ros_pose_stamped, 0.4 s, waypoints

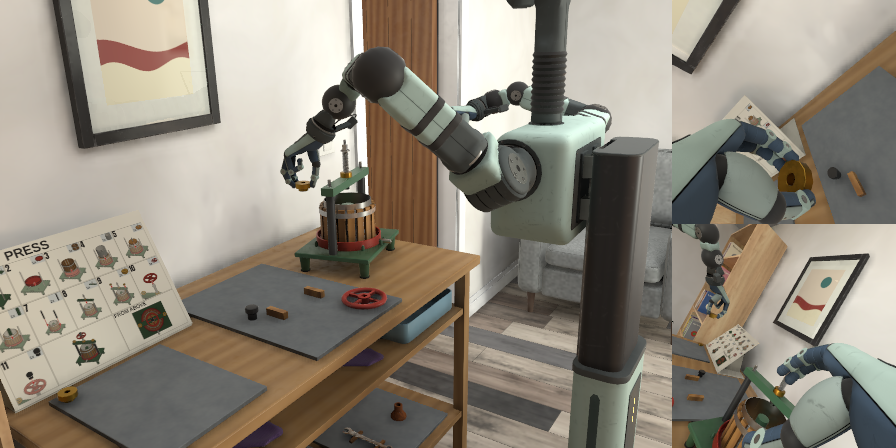R 428 -302 357, 6 67 -74, 60 57 57, 60, tips 12 3 105, 20 75 105, 6 76 105, -8 34 55. L 498 257 333, 0 1 -100, -96 -29 0, 27, tips 13 -18 104, 20 -56 105, 5 -59 105, -8 -36 47. Base. Camera -360 1255 643, 58 -75 -30, -80 -60 -5
right_pose: {position: {x: 0.4276, y: -0.3016, z: 0.3569}, orientation: {x: -0.304, y: -0.882, z: -0.349, w: 0.084}}
right_gripper: {position: 0.0602}
right_thumb: {thumb_x: 0.0122, thumb_y: 0.0028, thumb_z: 0.1046}
right_index: {index_x: 0.0197, index_y: 0.0755, index_z: 0.1052}
right_middle: {middle_x: 0.0056, middle_y: 0.0758, middle_z: 0.1053}
right_ring: {ring_x: -0.0083, ring_y: 0.0337, ring_z: 0.0552}
left_pose: {position: {x: 0.4984, y: 0.2568, z: 0.3327}, orientation: {x: -0.803, y: 0.596, z: 0.004, w: 0.005}}
left_gripper: {position: 0.0269}
left_thumb: {thumb_x: 0.0130, thumb_y: -0.0179, thumb_z: 0.1044}
left_index: {index_x: 0.0204, index_y: -0.0564, index_z: 0.1052}
left_middle: {middle_x: 0.0048, middle_y: -0.0585, middle_z: 0.1053}
left_ring: {ring_x: -0.0083, ring_y: -0.0357, ring_z: 0.0473}
base: {forward: 0.0000, left: 0.0000, turn_left: 0.000}

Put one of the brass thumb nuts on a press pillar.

right_pose: {position: {x: 0.4271, y: -0.2991, z: 0.3577}, orientation: {x: -0.305, y: -0.882, z: -0.349, w: 0.084}}
right_gripper: {position: 0.0607}
right_thumb: {thumb_x: 0.0123, thumb_y: 0.0025, thumb_z: 0.1046}
right_index: {index_x: 0.0197, index_y: 0.0756, index_z: 0.1052}
right_middle: {middle_x: 0.0056, middle_y: 0.0760, middle_z: 0.1053}
right_ring: {ring_x: -0.0084, ring_y: 0.0337, ring_z: 0.0553}
left_pose: {position: {x: 0.4979, y: 0.2593, z: 0.3326}, orientation: {x: -0.803, y: 0.596, z: 0.004, w: 0.005}}
left_gripper: {position: 0.0131}
left_thumb: {thumb_x: 0.0142, thumb_y: -0.0314, thumb_z: 0.1015}
left_index: {index_x: 0.0196, index_y: -0.0508, index_z: 0.1044}
left_middle: {middle_x: 0.0053, middle_y: -0.0535, middle_z: 0.1038}
left_ring: {ring_x: -0.0082, ring_y: -0.0349, ring_z: 0.0479}
base: {forward: 0.0056, left: -0.0178, turn_left: -0.094}
